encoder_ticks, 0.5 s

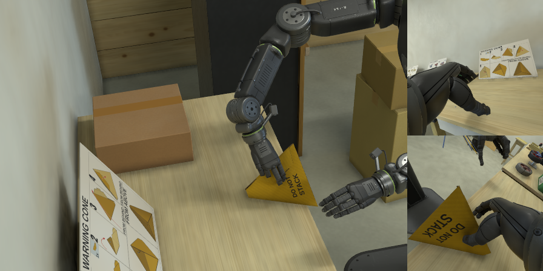R joints 86 13 -116 65 131 -61 -59, 493 -18 76, -23 -25 -94, -20 96 -20, 50, tips 13 10 105, 20 72 105, 5 73 105, -8 34 55, -18 33 49. L joints -19 39 -32 137 -54 -61 108, 409 192 124, 74 -19 -65, -63 -55 -55, 70, tips 12 2 104, 18 -80 105, 3 -81 105, -11 -81 102, -23 -81 89. Torso joints 754. Base. Camera 812 1213 1144, -9 -80 -59, -98 16 -8
3031,2196,729,2791,3537,1349,1379,50,13,10,105,20,72,105,5,73,105,-8,34,55,-18,33,49,1829,2495,1684,3602,1432,1349,3279,70,12,2,104,18,-80,105,3,-81,105,-11,-81,102,-23,-81,89,754,0,0,2048

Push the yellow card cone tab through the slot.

3029,2202,727,2805,3531,1358,1384,52,13,10,104,20,70,105,5,69,105,-8,34,56,-18,33,50,1829,2495,1684,3603,1432,1349,3278,70,12,2,104,18,-80,105,3,-81,105,-10,-81,102,-23,-82,89,754,0,0,2048
